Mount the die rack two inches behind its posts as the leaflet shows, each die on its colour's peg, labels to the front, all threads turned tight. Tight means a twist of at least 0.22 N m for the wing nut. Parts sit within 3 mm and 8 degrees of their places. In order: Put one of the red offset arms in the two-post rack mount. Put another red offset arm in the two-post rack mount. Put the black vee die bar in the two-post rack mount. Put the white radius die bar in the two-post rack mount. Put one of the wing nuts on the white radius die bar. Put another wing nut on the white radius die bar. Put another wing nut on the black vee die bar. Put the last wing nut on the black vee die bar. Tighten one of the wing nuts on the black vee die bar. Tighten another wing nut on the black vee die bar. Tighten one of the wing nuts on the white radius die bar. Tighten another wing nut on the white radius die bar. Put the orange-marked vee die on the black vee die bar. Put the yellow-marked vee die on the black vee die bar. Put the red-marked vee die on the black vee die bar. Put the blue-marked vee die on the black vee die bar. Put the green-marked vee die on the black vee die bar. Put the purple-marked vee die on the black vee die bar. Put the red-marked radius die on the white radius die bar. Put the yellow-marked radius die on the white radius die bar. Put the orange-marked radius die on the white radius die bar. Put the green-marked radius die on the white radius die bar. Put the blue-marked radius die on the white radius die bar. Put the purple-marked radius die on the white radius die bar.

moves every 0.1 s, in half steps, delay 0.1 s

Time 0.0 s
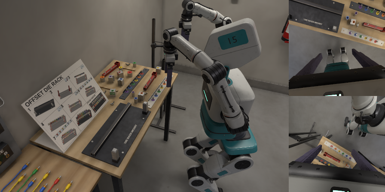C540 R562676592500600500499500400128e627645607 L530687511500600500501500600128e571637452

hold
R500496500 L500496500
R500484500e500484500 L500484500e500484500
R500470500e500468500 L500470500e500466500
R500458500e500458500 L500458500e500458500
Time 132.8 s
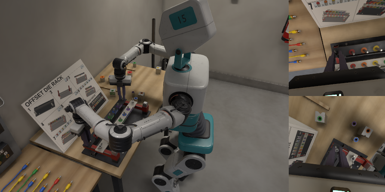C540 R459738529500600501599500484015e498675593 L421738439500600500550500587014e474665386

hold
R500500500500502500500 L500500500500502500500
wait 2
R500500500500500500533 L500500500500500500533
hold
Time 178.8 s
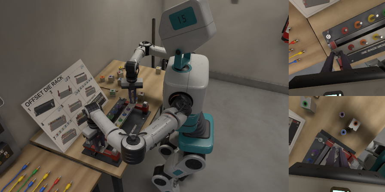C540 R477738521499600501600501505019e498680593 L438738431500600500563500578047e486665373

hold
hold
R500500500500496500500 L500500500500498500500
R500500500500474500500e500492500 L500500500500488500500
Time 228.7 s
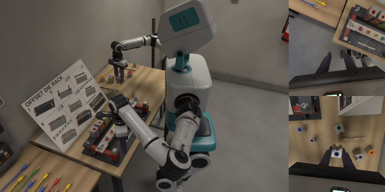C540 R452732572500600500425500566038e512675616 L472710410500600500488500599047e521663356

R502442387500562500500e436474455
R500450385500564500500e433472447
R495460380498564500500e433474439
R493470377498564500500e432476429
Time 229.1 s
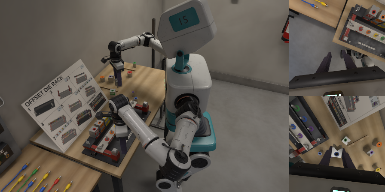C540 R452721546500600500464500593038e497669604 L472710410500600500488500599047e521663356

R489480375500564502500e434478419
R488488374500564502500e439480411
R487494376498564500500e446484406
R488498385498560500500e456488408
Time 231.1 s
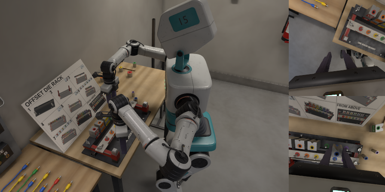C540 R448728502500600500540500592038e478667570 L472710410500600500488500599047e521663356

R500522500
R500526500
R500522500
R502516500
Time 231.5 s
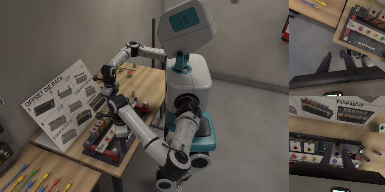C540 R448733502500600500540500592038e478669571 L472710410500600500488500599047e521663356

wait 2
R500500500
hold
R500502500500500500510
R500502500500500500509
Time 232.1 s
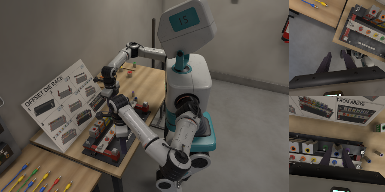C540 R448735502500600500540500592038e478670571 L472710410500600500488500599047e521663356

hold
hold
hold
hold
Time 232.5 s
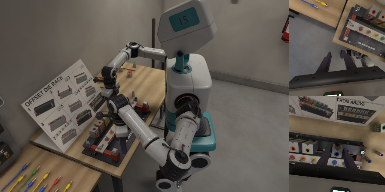C540 R448735502500600500540500592047e478671571 L472710410500600500488500599047e521663356

hold
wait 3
R500486500
R500468500
R500450502
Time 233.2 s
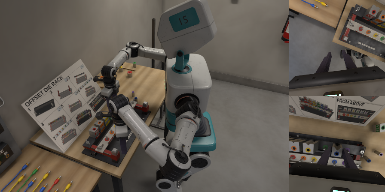C540 R448732502500600500540500592047e478669571 L472710410500600500488500599047e521663356

R501444508500498500511
R501458531500496500500
R505480558500494500500
R506492588500490500500
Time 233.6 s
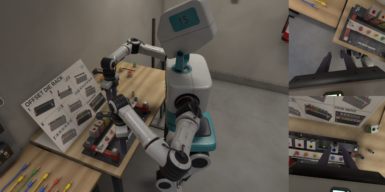C540 R448723509500600500537500593047e480665577 L472710409500600501488500599047e521663356

R507498610500486500500
R503508620500484498500
R497518623500482498500
R485530621500480500500
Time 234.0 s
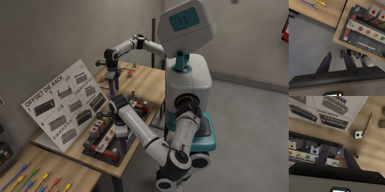C540 R449724535500600499526501597058e491668597 L472710410500600501488499599047e521663356

R476540614502480500500
R468548598502480500500
R465550578502482500500
R473538552502486500500
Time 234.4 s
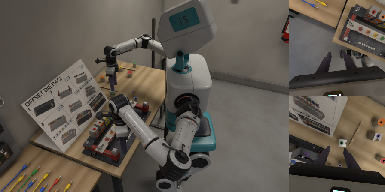C540 R443733555500600499513501599058e498673605 L472710410500600501488499599047e521663356

R483522532502492500500
R492510515
hold
hold
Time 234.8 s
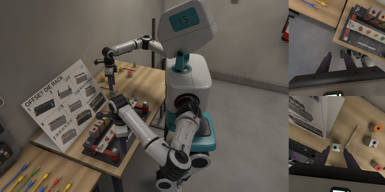C540 R440738561500600500507500600058e500675607 L472710410500600500488500599047e521663356

hold
hold
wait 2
R500514498500498500500
R498530498
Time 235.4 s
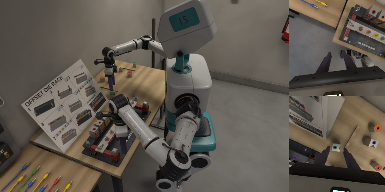C540 R440739561499600500507500600058e500676607 L472710410500600500488500599047e521663356

R500546498
R500554498
R500546500e500508500
R500532500e500502500
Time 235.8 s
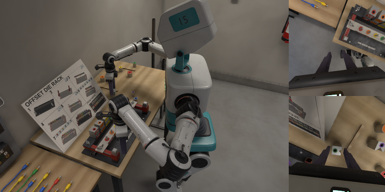C540 R440748560500600500507500600058e499679606 L472710410500600500488500599047e521663356

R500514500e500504500
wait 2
R500500500500500500460
R500500500500500500460
R500500500500500500460
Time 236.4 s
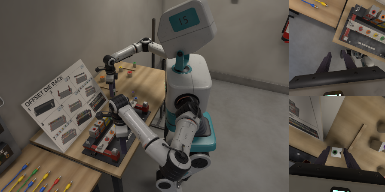C540 R440751560500600500507500600058e499679606 L472710410500600500488500599047e521663356

hold
R500500500500500500460
R500500500500500500490
R500500500500500500490
R500500500500500500490
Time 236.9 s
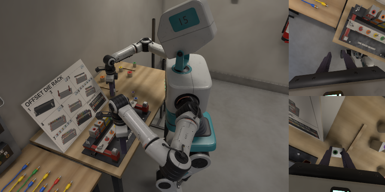C540 R440751560500600500507500600038e500679606 L472710410500600500488500599047e521663356

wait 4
R498484500
R498466498500498500500
R498434488500494502500
R502410476500488500500
R502404448500474500500
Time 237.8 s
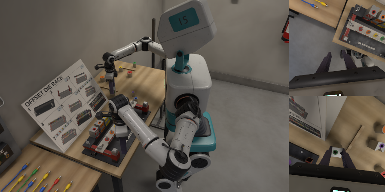C540 R440741559499600500503500600038e498675605 L472710410500600500488500599047e521663356

R503416417500460500500
R505436393500448500500
R505454381500442500500
R503462377500440500500
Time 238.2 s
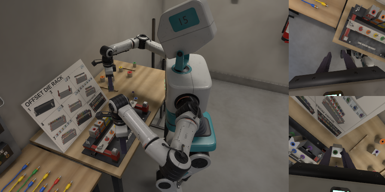C540 R441725539500600500470500595038e488669593 L472710410500600500488500599047e521663356

R505462377500438500500
R505462377498438502500
R505464377498440502500
R504472385500442500500
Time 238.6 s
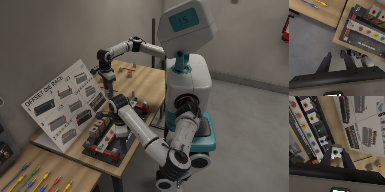C540 R442717512500600500429500571038e479664572 L472710410500600500488500599047e521663356

R504486395500448500500
R504518424498464502500
R501544456498478502500
R501548482498488500500
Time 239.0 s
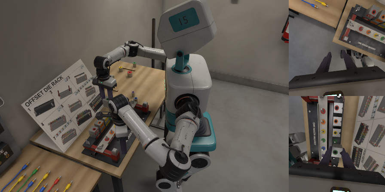C540 R443718492500600500410500543038e476665558 L472710409500600500488500599047e521663356

R501534494
R500516500
hold
hold
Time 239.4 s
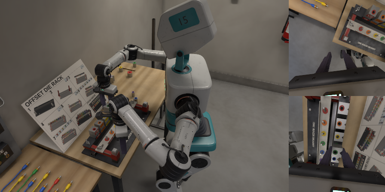C540 R443725490500600499408500540038e475668558 L472710410500600500488500599047e521663356

hold
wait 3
R502506500
R502514500
R500518500502502500500
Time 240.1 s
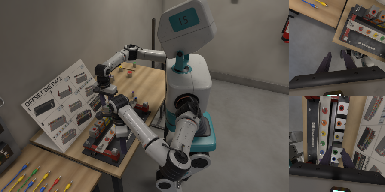C540 R443726490500600499408500540038e475669558 L472710410500600500488500599047e521663356

R500518498
R502522498
R502526500
R500522500
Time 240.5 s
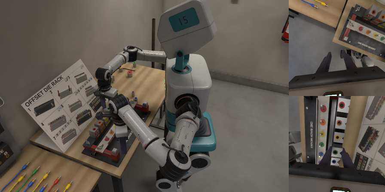C540 R443732490500600500409500541038e475672558 L472710409500600500488500599047e521663356

R500514500
R500506500
hold
hold
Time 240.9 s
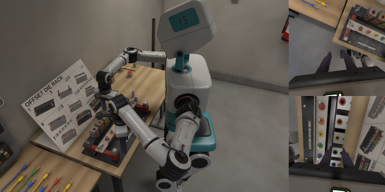C540 R443735490500600500409500541038e475673558 L472710410500600500488500599047e521663356

R500502500500500502510
R500502500500500502509
hold
hold
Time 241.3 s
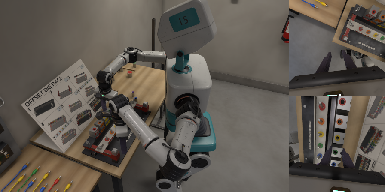C540 R443735490499600500409500541040e475673558 L472710410500600500488500599047e521663356

hold
hold
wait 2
R500486500
R500468500
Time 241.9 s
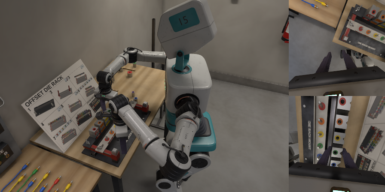C540 R443735490499600500409499541047e475673558 L472710410500600500488500599047e521663356

R502450502
R501444508500504498511
R502458527500520498500
R504478549500536500500
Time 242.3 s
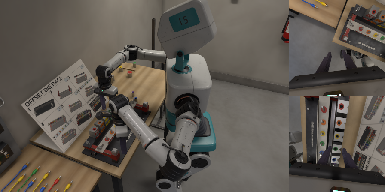C540 R443724492500600500410500544047e476667560 L472710409500600500488500599047e521663356

R506492578500552500500
R507498598500568500500
R507500608500574500500e533496596
R509500611500576498500e538498591
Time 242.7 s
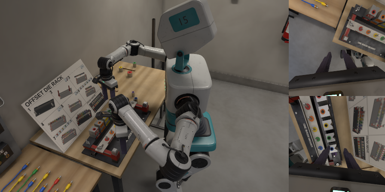C540 R444722507499600500432499574058e479667573 L472710410500600501488499599047e521663356

R507502610500578498500e543498584
R505506608500578498500e546504578
R501506608500576498500e548508570
R497508607500576500500e549506562
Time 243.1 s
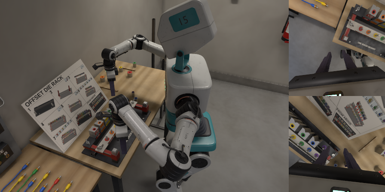C540 R445723534499600499493501600058e491668597 L472710410500600501488499599047e521663356

R491512608502578500500
R487514605502576498500
R485518605500576498500
R481522604500578500500
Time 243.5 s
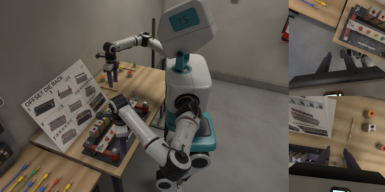C540 R444725555499600500544500590058e499669606 L472710410500600501488499599047e521663356

R477524604502576500500
R474526601502576500500
R472526599500576500500
R472526601500576500500
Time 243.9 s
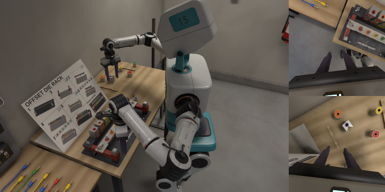C540 R438732581500600500591500542058e507673612 L472710410500600501488499599047e521663356

R473524593502570500500
R477522579502560500500
R483516556502542500500
R489510533502524500500
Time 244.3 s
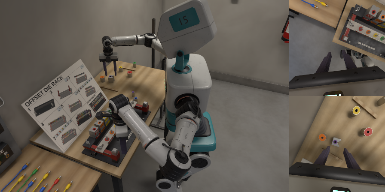C540 R433737601501600499600499493058e506674612 L472710410500600500488500599047e521663356

R496504514502510502500
R499500504
R500500500502500500500
Re496490497
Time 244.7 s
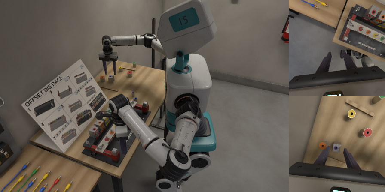C540 R432737603500600500599500486058e506675612 L472710410500600500488500599047e521663356

hold
hold
hold
hold
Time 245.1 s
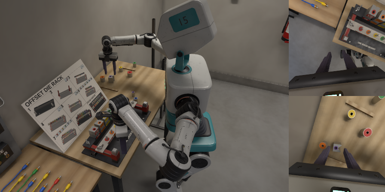C540 R432738603500600501599500486058e506673612 L472710410500600500488500599047e521663356

hold
R502514500
R504530501500498500500
R504546501
R502554500
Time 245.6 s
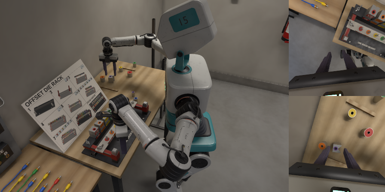C540 R432742603500600501599500487058e507676612 L472710410500600500488500599047e521663356

R500546500
R500530500
R500514498
hold
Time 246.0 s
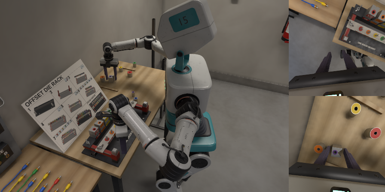C540 R432750603500600501599500487058e507678612 L472710410500600500488500599047e521663356

R500500500
R500500500500500500460
R500500500500500500460
R500500500500500500460
hold
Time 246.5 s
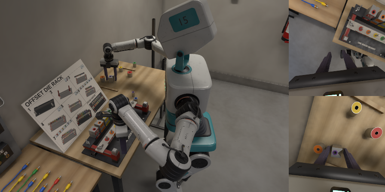C540 R432751603500600501599500487041e507678612 L472710410500600500488500599047e521663356

R500500500498500500460
hold
hold
hold
R502486500
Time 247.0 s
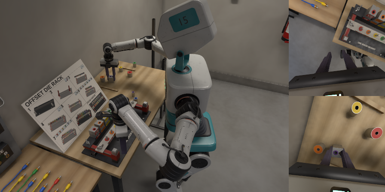C540 R432751603500600500599500487035e507678612 L472710410500600500488500599047e521663356

R502472498500498500500
R500462486500486502500
R505460468500472500500
R510464449500456500500
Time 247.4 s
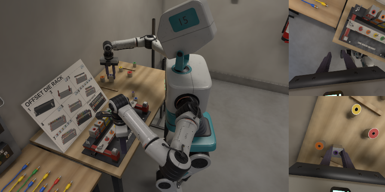C540 R433745600500600500600500498035e507676613 L472710410500600500488500599047e521663356

R515472431500440500500
R518474424500430500500
R519474418500426500500
R519474416500426500500
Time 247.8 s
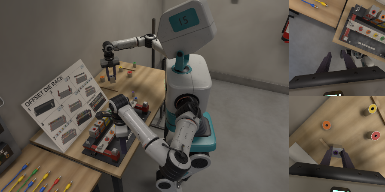C540 R437739584500600501588500548035e506675612 L472710410500600500488500599047e521663356

R517472418498426500500
R517472418498424500500
R519474416500424500500e478486482
R521474416500426500500e475482478
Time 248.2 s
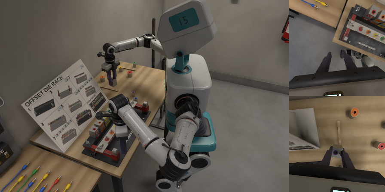C540 R441734565499600501547500589035e502673609 L472710410500600500488500599047e521663356

R519474416498426498500
R519474418498426498500
R519472418500426500500
R519474418500424500500
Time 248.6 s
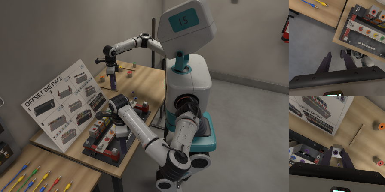C540 R445728547500600500490500600035e496670602 L472710410500600500488500599047e521663356

R519474416500424500500
R519474418498426500500
R519472418498426500500
R519474420500428500500
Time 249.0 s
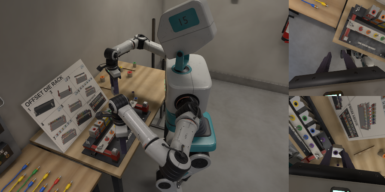C540 R450723528500600500437500577035e488668592 L472710410500600500488500599047e521663356

R518478424500432500500
R514490439498446500500
R509506457498462500500
R506518477500478500500e492504487
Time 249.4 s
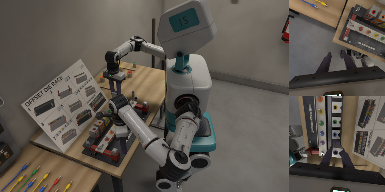C540 R453721515500600500412500547035e483667584 L472710409500600500488500599047e521663356

R503524492500492500500e498508500
R500516498e501504504
R500504500
R500496500500500500500
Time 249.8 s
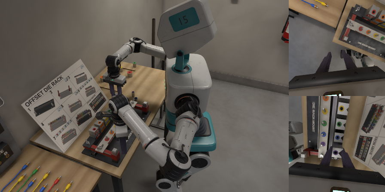C540 R453725513500600500409500541035e482668582 L472710410500600500488500599047e521663356

hold
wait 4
R500504500
R500514500
R502518500
